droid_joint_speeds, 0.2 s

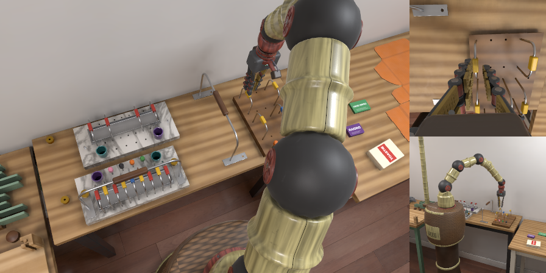R joints 27 39 28 71 0 42 -34, 636 -304 128, 0 0 -100, 12 -99 0, 18. Torso joints 412. Base. Camera 85 142 1005, 40 -22 -89, -30 -95 10

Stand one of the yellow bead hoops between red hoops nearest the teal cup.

[0.00, 0.04, 0.00, -0.02, 0.00, -0.02, 0.00, 0.87, 0.000, 0.000, 0.000, 0.00]
